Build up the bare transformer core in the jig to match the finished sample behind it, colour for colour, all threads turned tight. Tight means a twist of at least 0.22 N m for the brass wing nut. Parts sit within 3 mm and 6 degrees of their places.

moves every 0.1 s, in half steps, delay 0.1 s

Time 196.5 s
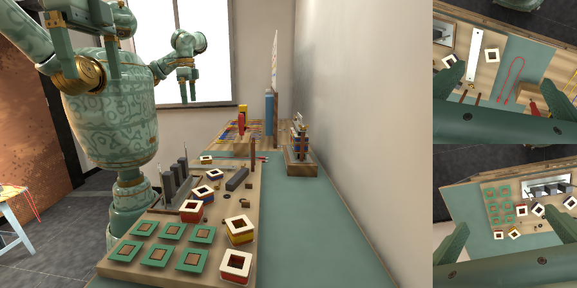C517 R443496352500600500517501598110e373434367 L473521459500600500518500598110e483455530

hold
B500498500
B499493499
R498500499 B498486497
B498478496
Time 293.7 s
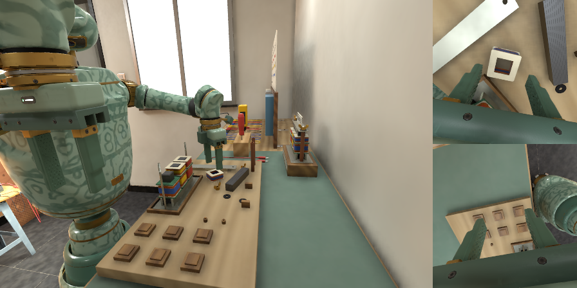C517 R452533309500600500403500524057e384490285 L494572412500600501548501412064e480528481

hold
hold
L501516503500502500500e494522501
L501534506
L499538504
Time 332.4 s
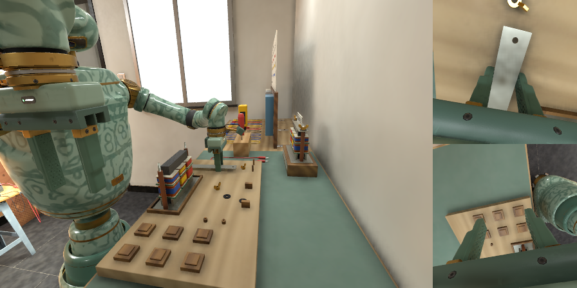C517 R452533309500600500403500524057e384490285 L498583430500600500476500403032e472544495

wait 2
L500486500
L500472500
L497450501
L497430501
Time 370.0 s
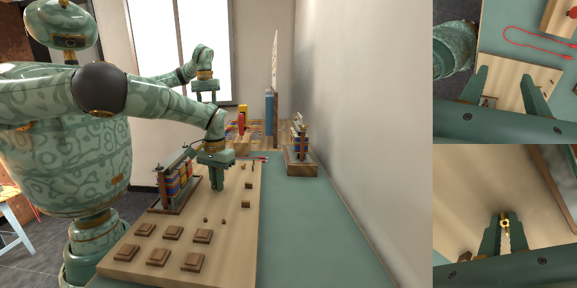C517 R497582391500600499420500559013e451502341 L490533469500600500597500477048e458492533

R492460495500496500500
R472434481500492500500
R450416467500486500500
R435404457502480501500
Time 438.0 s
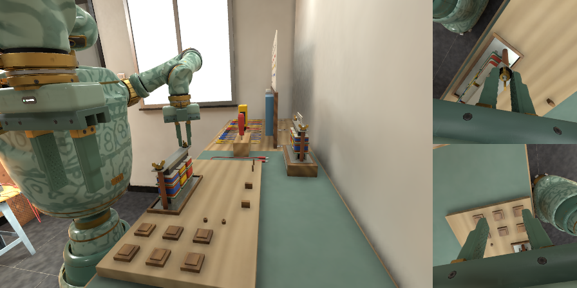C517 R452533309500600500403500524049e385490285 L472552413500600500599500517013e477478483

L499500502500534500500
L500500500500554500500
L500500500500564500495
L500500500500564500500
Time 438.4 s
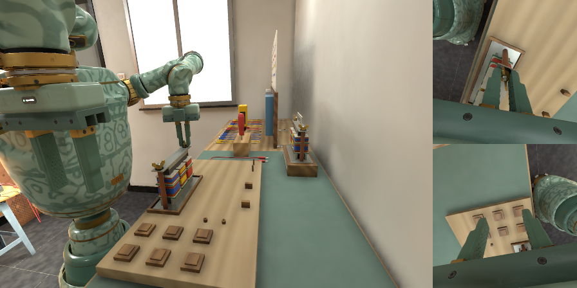C517 R452533309500600500403500524049e385490285 L472552413499600500598501482012e478482483

L500500500498564499500
L500500500498564499500
L500500500500564500500
L500500500500564500500
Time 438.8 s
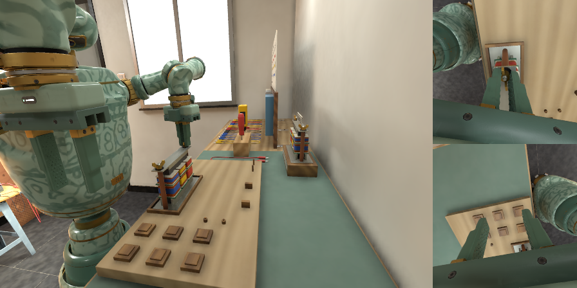C517 R452533309500600500403500524049e385490285 L472552413499600500579501438012e480488484

L500498500500564500500
L500498500498564499500
L500498500498564499500
L500498500500564500500
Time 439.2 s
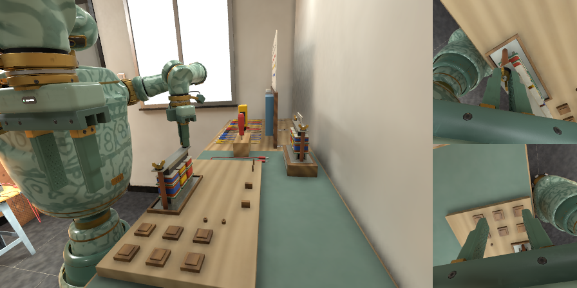C517 R452533309500600500403500524049e385490285 L472552413499600500541500409012e481493485

L500498500500564500500
L500498500498564499500
L500498500498564499500
L500498500500564500500
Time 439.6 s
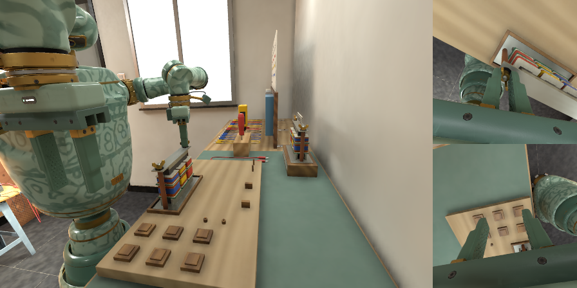C517 R452533309500600500403500524049e385490285 L472552413499600500500500400012e481497484

L500498500500564500500
L500498500498564499500e502532497
L500498500498566499500
L500498500498566499500
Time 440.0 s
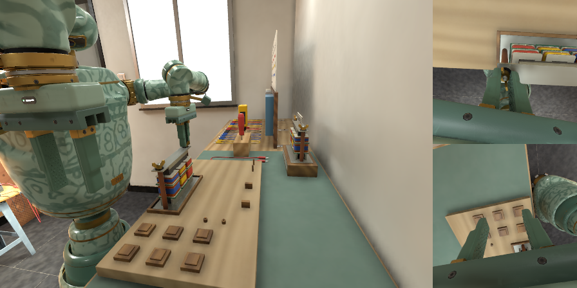C517 R452533309500600500403500524049e385490285 L472552413499600500448500414012e482505484

L499498502498564499500
L499498502500564500500
L499498502500566500500
L500498500500566500500
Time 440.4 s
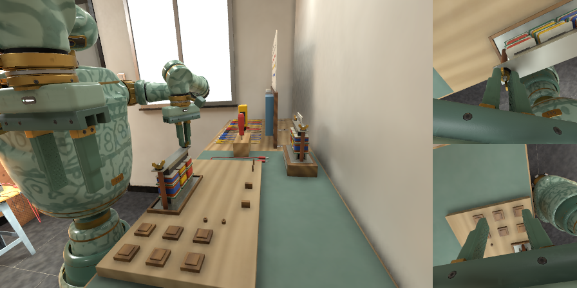C517 R452533309500600500403500524049e385490285 L472552413499600500418499443012e482509483

L500498500500566500500
L499498502498562499500
L499498502498548499500e498524496
L499498502500532500500
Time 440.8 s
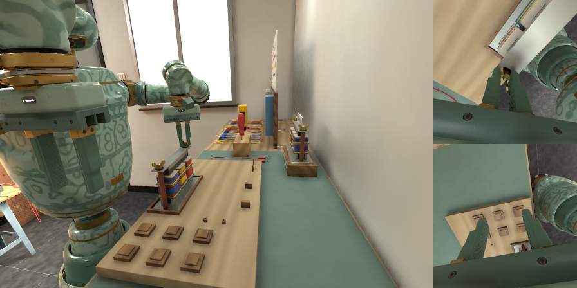C517 R452533309500600500403500524049e385490285 L472552413499600500401499485012e482513482

L500498500500526500500
L500498500500524500500
L499498502500524500500
L499498502501524498500
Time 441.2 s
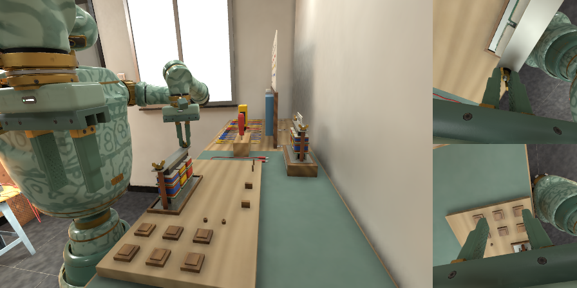C517 R452533309500600500403500524049e385490285 L472552413499600500400499504013e482517481

L499498502501524498500
L499498502500524500500e500500500
L500498500500524500500
L499498502500526500500
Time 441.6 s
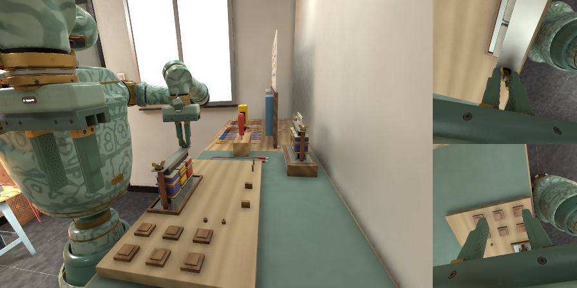C517 R452533309500600500403500524049e385490285 L472552413500600500402499520013e482517481

L499498502500526500500
L499498502500524500500
L500498500500524500500e501496503
L500498500500526500500
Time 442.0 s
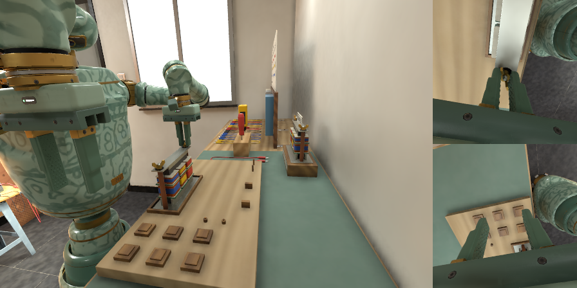C517 R452533309500600500403500524049e385490285 L472552413499600500406499535013e482518481

L499498502500526500500e501494503
L499498502498526499500
L499498502498526499500
L500498500500524500500
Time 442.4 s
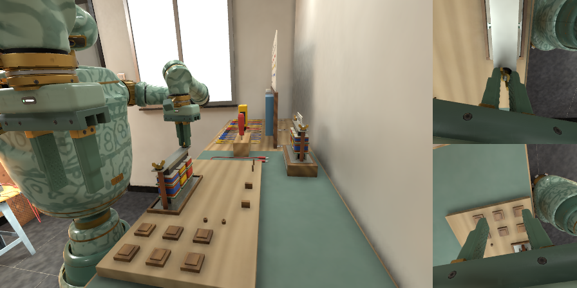C517 R452533309500600500403500524049e385490285 L472552413500600500413500550013e482517481

L500498500500516500500
hold
hold
L499498502500460500531
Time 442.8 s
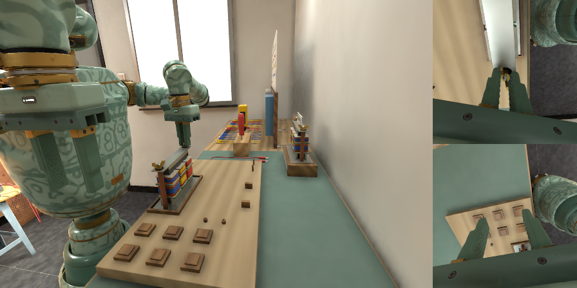C517 R452533309500600500403500524049e385490285 L472552413499600500416499554013e481518481

L499498502500416500500
L500498500500396500500
L498498499500394500500
L497498501500394500500e501462510
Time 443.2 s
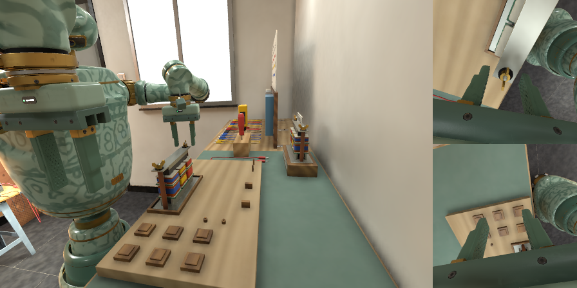C517 R452533309500600500403500524049e385490285 L472552413500600500400500496044e482512482

L499498502500394500500
L500500500500394500500
L500500500500394500500
L500498500500392500500
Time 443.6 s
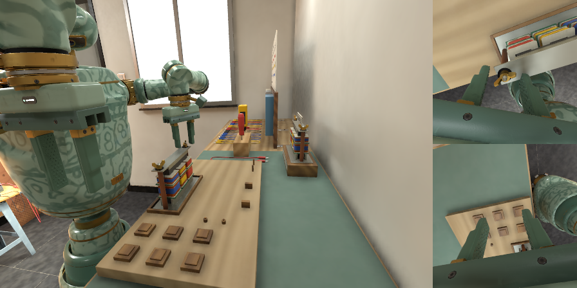C517 R452533309500600500403500524049e385490285 L472552413500600501434500425044e482502484

L497498501500392500500
L497498501500394500500
L500498500500394500500
L500498500500394500500
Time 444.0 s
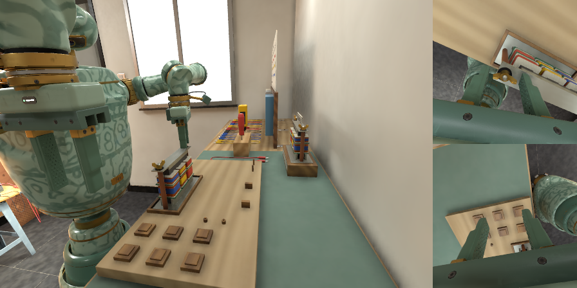C517 R452533309500600500403500524049e385490285 L472552413500600500520501402044e480490484

L499498502500394500473e492468497
L499498502500392500500
L500500500500400500500
L499498502500440500500
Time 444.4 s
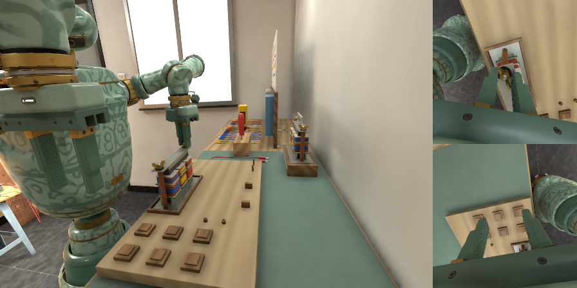C517 R452533309500600500403500524049e385490285 L472552413500600500584501445017e478483483

L499498502500480500500
hold
hold
L499498502498506499491
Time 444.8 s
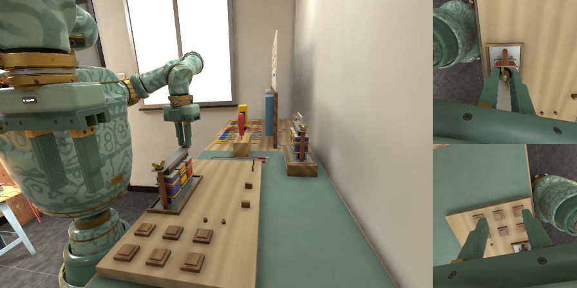C517 R452533309500600500403500524049e385490285 L472552413500600501588501453017e478481483

L499498502498514499500
L500500500500534500500
L500500500500554500500
L500500500500562500500
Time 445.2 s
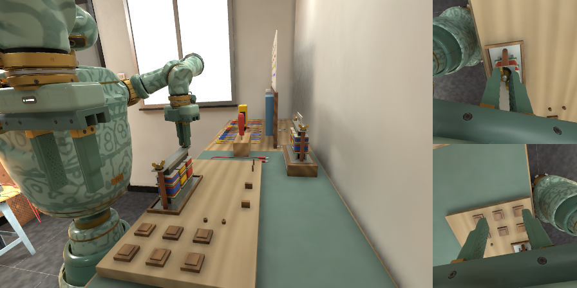C517 R452533309500600500403500524049e385490285 L472552413500600500579500439013e478483484

L500500500500562500500
L500500500500488500500
hold
hold
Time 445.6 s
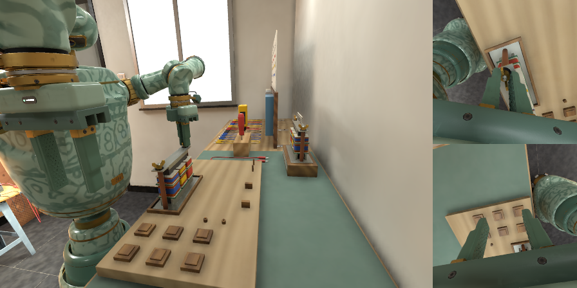C517 R452533309500600500403500524049e385490285 L472552413500600500572500430013e479485484

hold
L500498500500500500495
L500498500500500500522
hold
L497500501
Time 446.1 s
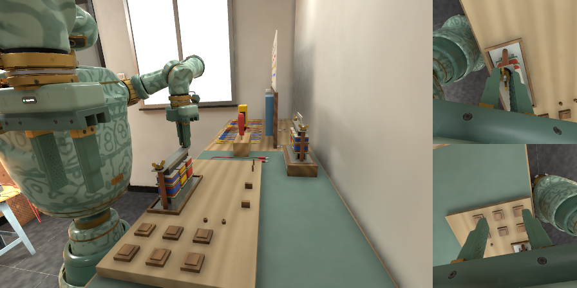C517 R452533309500600500403500524049e385490285 L472552413499600500572501431034e479485484

L497500501
hold
hold
R500500514500484500500 L499476502
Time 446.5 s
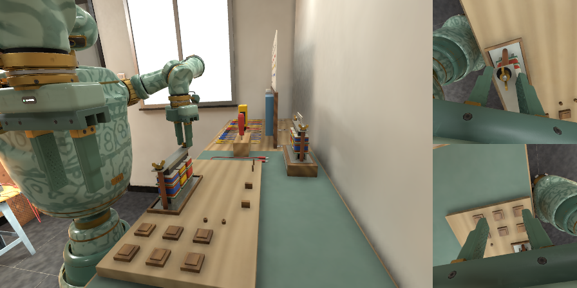C517 R452533309500600500403500524049e385490285 L472552413499600500572501431034e479485484

R504500531500468500500 L499452504
R508498550500448500500 L509436527500494500500
R509500563500432500494 L517430554500486500507
R511500571500426500500 L525438583500478500500
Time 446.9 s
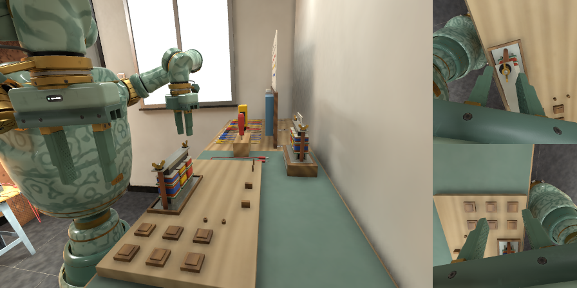C517 R453533317500600500400500494049e388489285 L473541417499600500575500433035e477479487

R511500571500424500493 L531450602500474500507
R510502573501422498500 L535460611500470500500
R510504573501422498497 L535468614500470500500
R511504571500422500500 L537474615503470499500
